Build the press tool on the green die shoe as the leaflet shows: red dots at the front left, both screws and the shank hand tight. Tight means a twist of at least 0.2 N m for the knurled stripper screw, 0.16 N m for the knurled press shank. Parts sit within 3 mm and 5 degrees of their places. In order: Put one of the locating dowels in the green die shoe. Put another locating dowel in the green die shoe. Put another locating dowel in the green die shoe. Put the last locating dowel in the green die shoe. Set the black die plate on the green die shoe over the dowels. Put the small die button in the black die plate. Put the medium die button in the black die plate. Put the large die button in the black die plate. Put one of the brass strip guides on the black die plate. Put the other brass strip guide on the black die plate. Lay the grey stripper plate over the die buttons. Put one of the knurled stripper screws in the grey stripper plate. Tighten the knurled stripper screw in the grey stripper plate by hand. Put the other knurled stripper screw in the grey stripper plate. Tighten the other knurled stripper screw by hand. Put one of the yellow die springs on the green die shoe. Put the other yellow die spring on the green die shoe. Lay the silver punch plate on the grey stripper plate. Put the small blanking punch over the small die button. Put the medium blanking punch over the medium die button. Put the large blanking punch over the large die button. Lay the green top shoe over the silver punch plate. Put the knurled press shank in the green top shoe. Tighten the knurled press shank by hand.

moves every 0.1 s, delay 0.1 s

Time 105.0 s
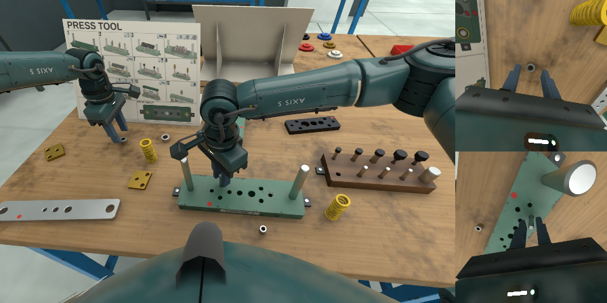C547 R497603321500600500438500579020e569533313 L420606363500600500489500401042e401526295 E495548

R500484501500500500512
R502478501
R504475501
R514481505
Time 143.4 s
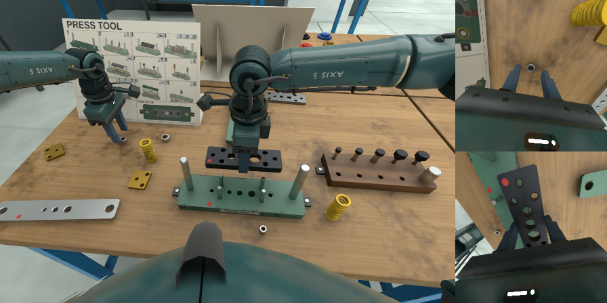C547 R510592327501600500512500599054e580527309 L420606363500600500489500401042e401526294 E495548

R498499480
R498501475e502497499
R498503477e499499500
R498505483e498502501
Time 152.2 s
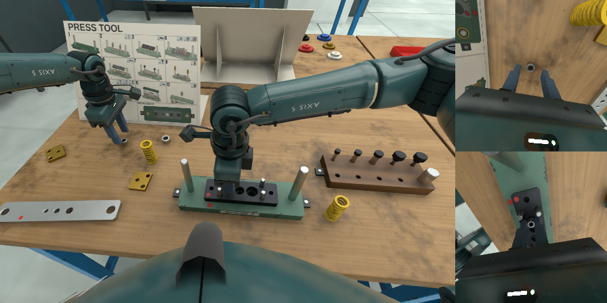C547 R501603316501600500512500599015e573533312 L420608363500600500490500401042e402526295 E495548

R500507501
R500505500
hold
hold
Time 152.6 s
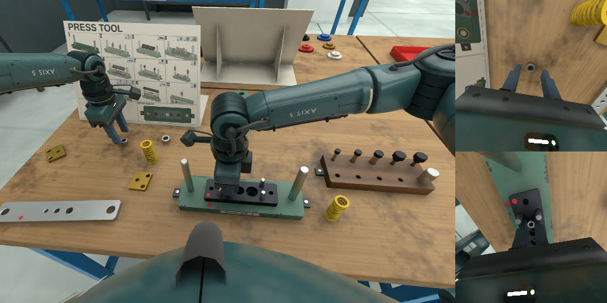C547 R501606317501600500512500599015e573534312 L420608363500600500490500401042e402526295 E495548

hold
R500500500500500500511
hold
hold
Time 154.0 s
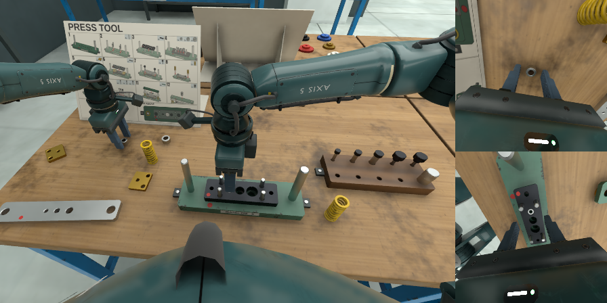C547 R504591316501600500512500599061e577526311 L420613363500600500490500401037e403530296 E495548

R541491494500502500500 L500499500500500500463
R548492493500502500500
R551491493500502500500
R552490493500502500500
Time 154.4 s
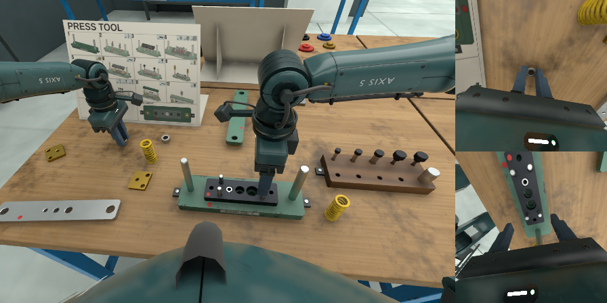C547 R521587313501600500514500599076e591524304 L420612363500600500490500401019e402529296 E495548

R552491492500502499500
R553491492500502499500e544500459
R553491493e542501454
R553491493499502499500e539505451
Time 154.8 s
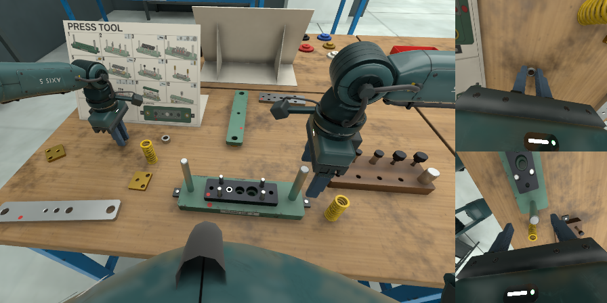C547 R546583308500600500517500599076e616525283 L420613363500600500490500401019e403530296 E495548

R553491492499502499500e533508449
R553490492500502499500e528509447
R553490493500502499500
R553491493499502499500
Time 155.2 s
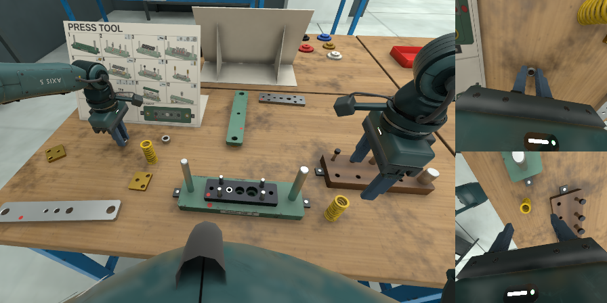C547 R566580305500600500520500598076e626528266 L420613363500600500490500401019e403530296 E495548

R553491493499502500500
R553490493500502500500
R553490493500502499500
R553491493500502499500e500514466
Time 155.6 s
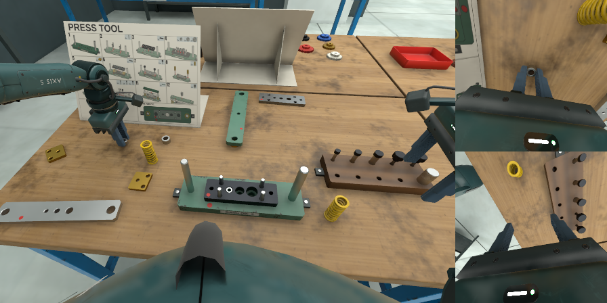C547 R592575300499600499523501597076e632535239 L420613363500600500490500401019e403530296 E495548

R553491493500502499500
R550491494500502499500
R546491494499502499500
R534494496499502499500
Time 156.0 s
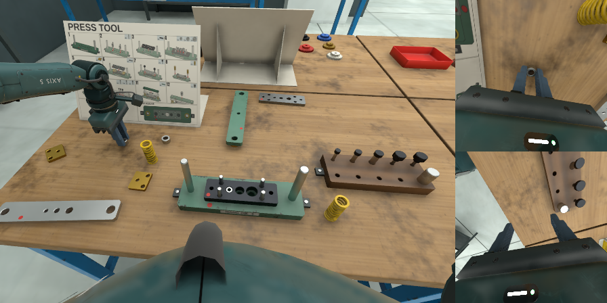C547 R613572297498600499525501597076e631539228 L420613363500600500490500401019e403530296 E495548

R521497498e500497492
R510498499
R503499500
hold
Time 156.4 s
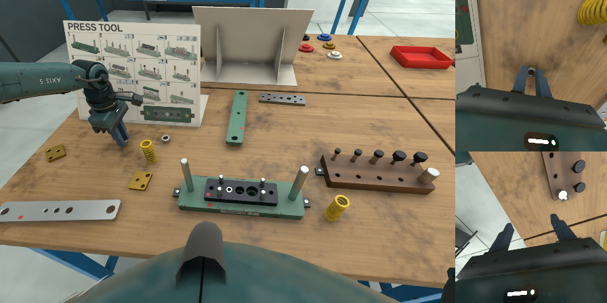C547 R619570296499600499526501597076e631538227 L420613363500600500490500401019e403530296 E495548

hold
L500493500
L501484500
L501470500
L503460499
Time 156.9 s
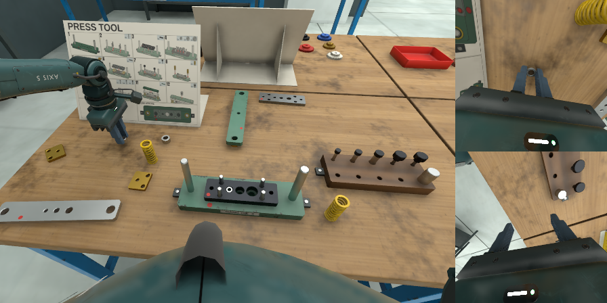C547 R619570296499600499526501597076e631538227 L420608363500600500489500401019e401526295 E495548

L512461493
L524469487
L535482481
L543492476e504482498
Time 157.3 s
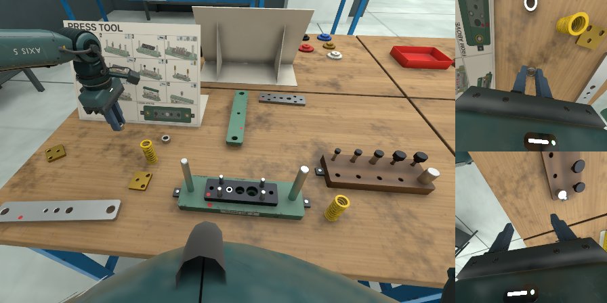C547 R619570296499600499526501597076e631538227 L425594360500600500489500401019e400518292 E495548

L547497474e508483500
L549497474
L549497473
L549496473
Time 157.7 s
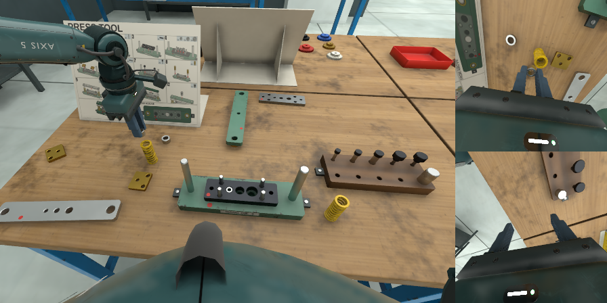C547 R618571296499600499526501597076e631538227 L447592348500600500490500401019e404510292 E495548

L549496474
L549497474
L548497473e526488507
L548496473
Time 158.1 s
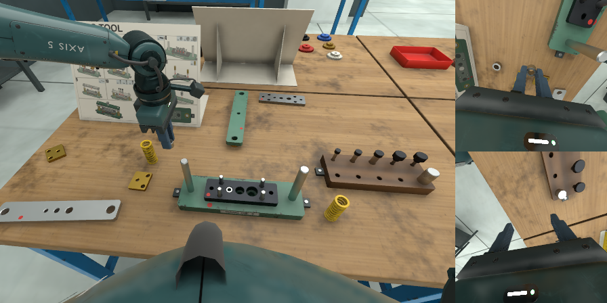C547 R619571296499600499526501596076e631538227 L466590337500600500490500401019e411507295 E495548

L549496473
L548497474
L548497474
L548497474
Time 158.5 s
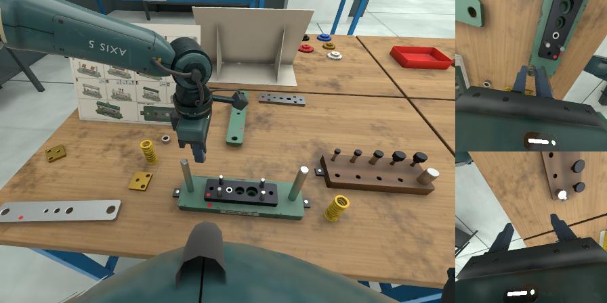C547 R619571296499600499526501596076e631538227 L489589324499600500490500401019e428503298 E495548

L542500477e534496502
L533505482
L520517489
L509527495
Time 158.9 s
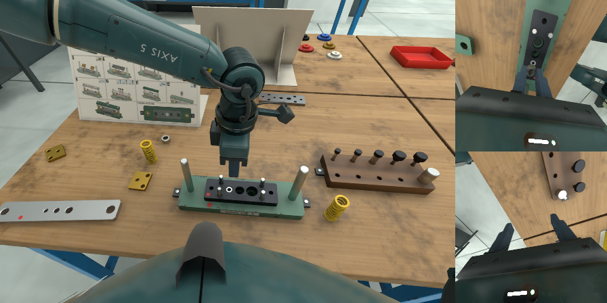C547 R618571296499600499526501596076e631538227 L505590315499600500490500401019e440503299 E495548

L502527499
L500519500
L500509500
hold
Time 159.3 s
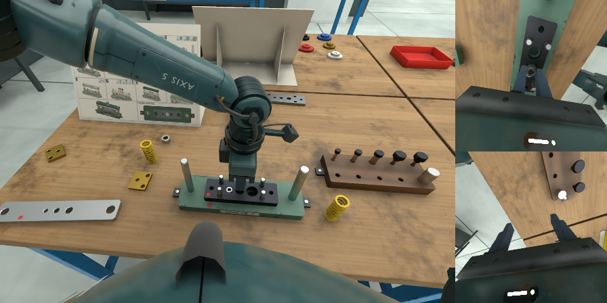C547 R619570296499600499526501597076e631538227 L506599314500600499490499401019e442507301 E495548

hold
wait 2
L499503499
L498507499
L499509499
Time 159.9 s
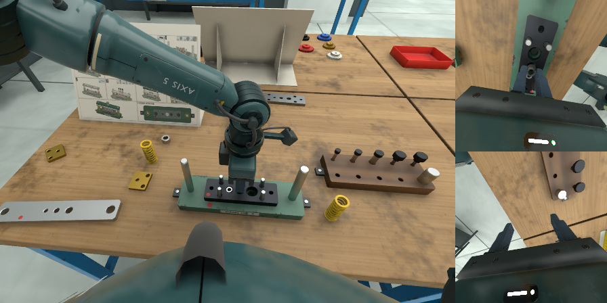C547 R619571296499600499526501597076e631538227 L506601314500600500490500401019e442508301 E495548

L500509500
L500508501
L500507500
hold
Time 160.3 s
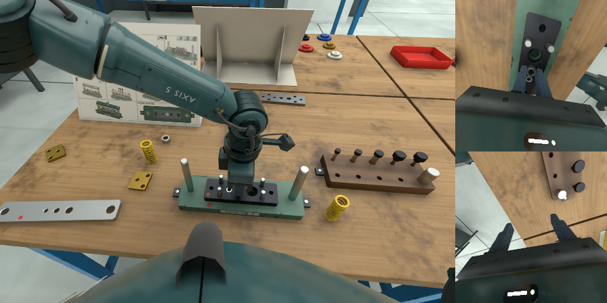C547 R619571296499600499526501596076e631538227 L506605314500600500490500401019e443510302 E495548

L500501500
hold
hold
L500500500500500500512
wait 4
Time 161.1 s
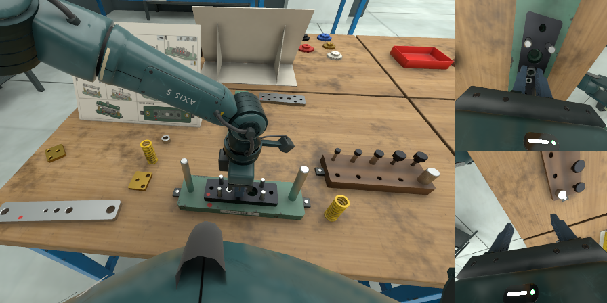C547 R619571296499600499526501596076e631538227 L506605314500600500490500401019e443510302 E495548

hold
hold
hold
L500493500
L500484500500500500518
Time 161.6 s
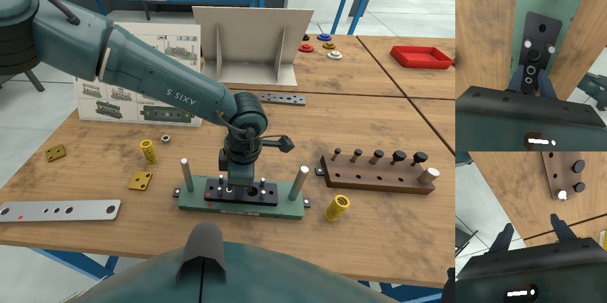C547 R619571296499600499526501596076e631538227 L506605314500600500490500401031e443510302 E495548

L500474500
L499469501e493481493
L494476505
L487487511
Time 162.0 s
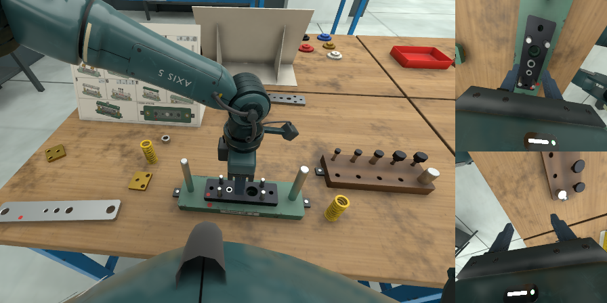C547 R619571296499600499526501597076e631538227 L506595314500600500490500401049e441505300 E495548

L477497522
L468503530
L462506535
L460506537
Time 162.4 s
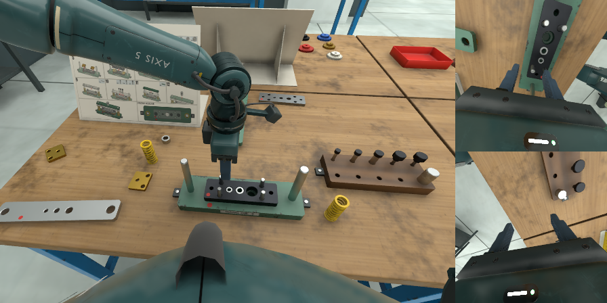C547 R619571296499600499526501597076e631538227 L495593324500600500490500401049e430506300 E495548

L459507537
L459507537
L459506537
L460506537
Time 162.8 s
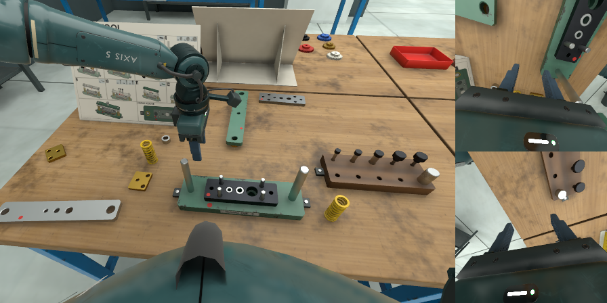C547 R619571296499600499526501597076e631538227 L477596341500600499490499401049e420512300 E495548

L460506537e492512501
L461506537
L463506535
L468506530
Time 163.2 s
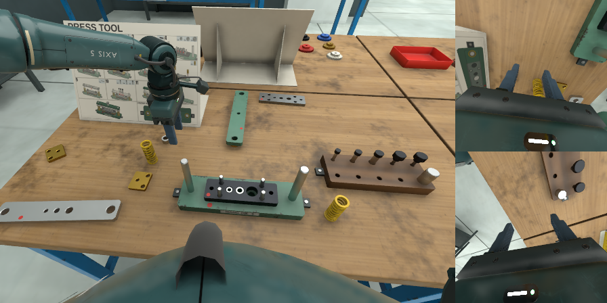C547 R619571296499600499526501596076e631538227 L461598357500600499489499401049e418519301 E495548

L477510521
L488515512
L495518505
L499517501
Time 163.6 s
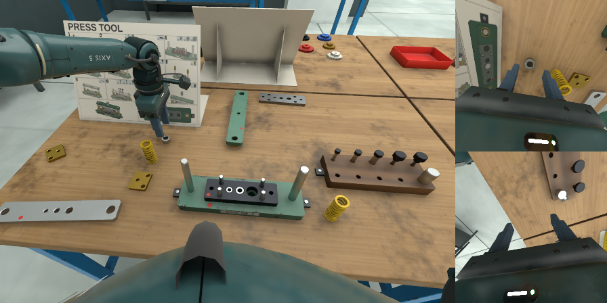C547 R619571296499600499526501596076e631538227 L452603365500600499489500401049e419526302 E495548

L500510500
hold
hold
hold
hold
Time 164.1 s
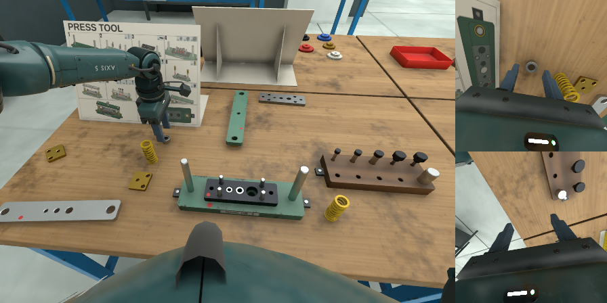C547 R619571296499600499526501596076e631538227 L452607365500600500489500401049e419527302 E495548

L501506500
L501512499
L501515499
L500512500
L500507500
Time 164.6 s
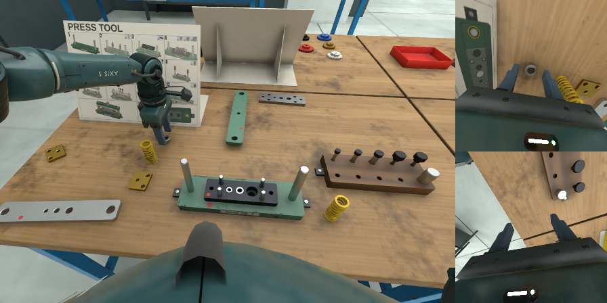C547 R619571296499600499526501597076e631538227 L452612365500600500489500401049e420530303 E495548

hold
hold
L500500500500500500460
L500500500500500500460
L500500500500500500460
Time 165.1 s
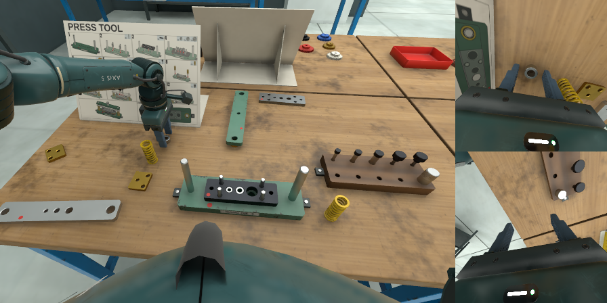C547 R619571296499600499526501597076e631538227 L452613365500600500490500401043e420530303 E495548

L500500500500500500461
hold
hold
hold
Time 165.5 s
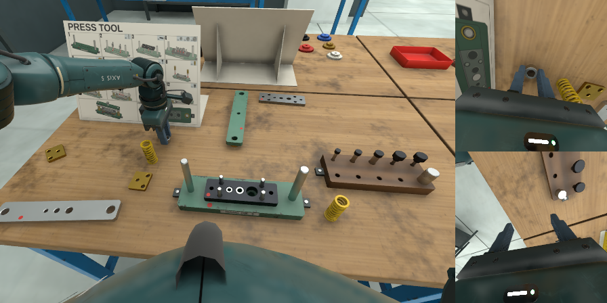C547 R619571296499600499526501597076e631538227 L452613365500600500489500401025e420530303 E495548

hold
L500492500
L501484500
L503475498
L506471495
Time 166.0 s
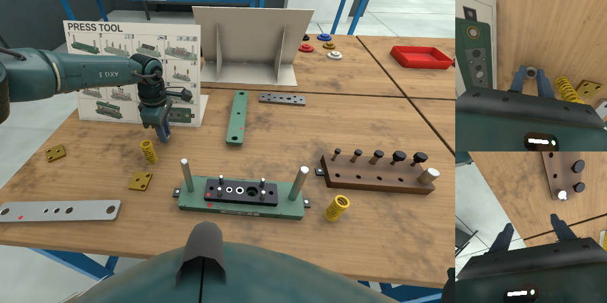C547 R619571296499600499526501596076e631538227 L452610365500600500489500401025e419528302 E495548

L515476487
L526486479
L534492472e504482498
L540494467e508480498
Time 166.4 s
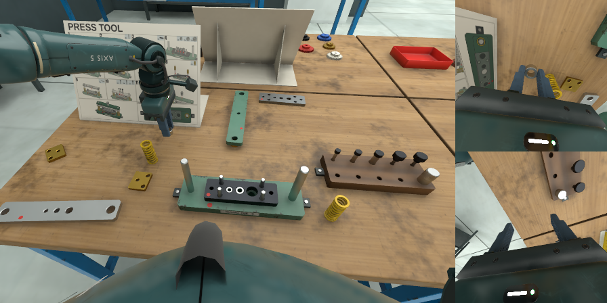C547 R619571296499600499526501596076e631538227 L461600358500600500490500401025e419519301 E495548

L542495465
L543495465
L543494465
L543494465
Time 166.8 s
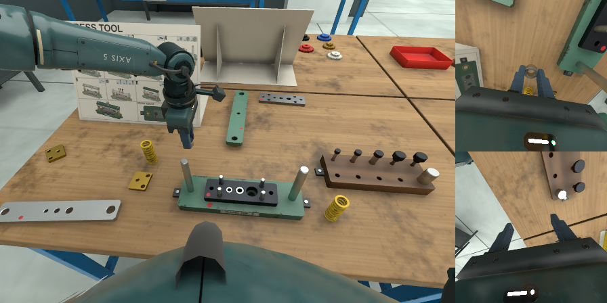C547 R619571296499600499526501597076e631538227 L478598343500600500490500401025e424512301 E495548

L543494465
L542495465
L542494466e529489499
L542495466e531489498
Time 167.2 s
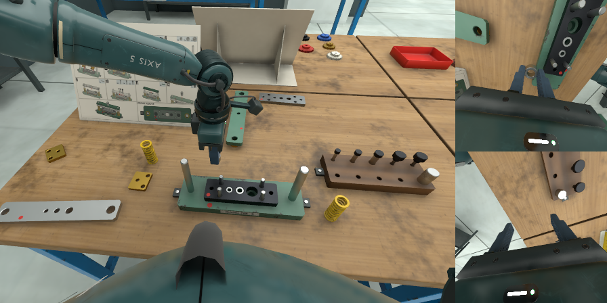C547 R619571296499600499526501596076e631538227 L496595327499600500490500401025e435507301 E495548

L538495469
L532497474
L522505482
L513513489
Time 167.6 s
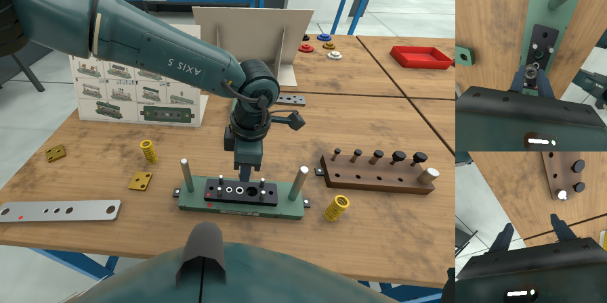C547 R618571296499600499526501596076e631538227 L511594315499600500490500401025e446505300 E495548

L505516496
L501515500
L500510500
hold
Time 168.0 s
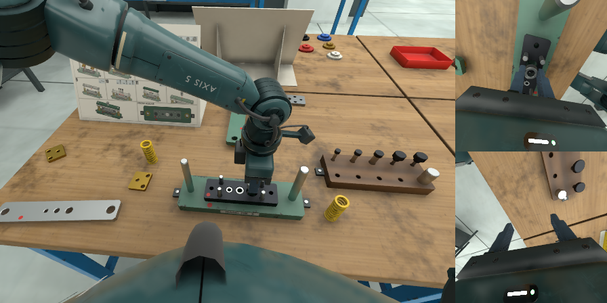C547 R619571296499600499526501597076e631538227 L513600313500600499490499401025e449509301 E495548

hold
hold
hold
L500502500
L500506500
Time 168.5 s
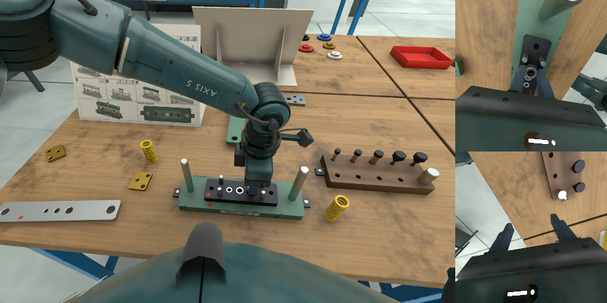C547 R619571296499600499526501596076e631538227 L513601313500600500490500401025e449509301 E495548

L500508500
L500508500
L500508500
L500507500
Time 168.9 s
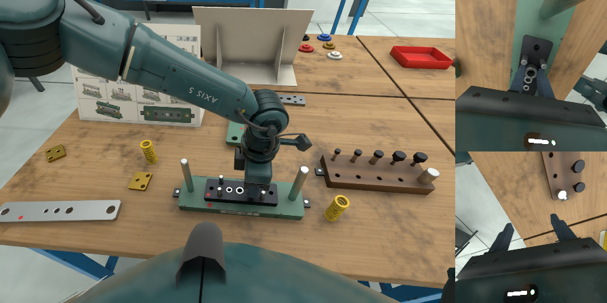C547 R619571296499600499526501596076e631538227 L513604313500600500490500401025e449510301 E495548

L500504500
hold
hold
L500500500500500500511
hold
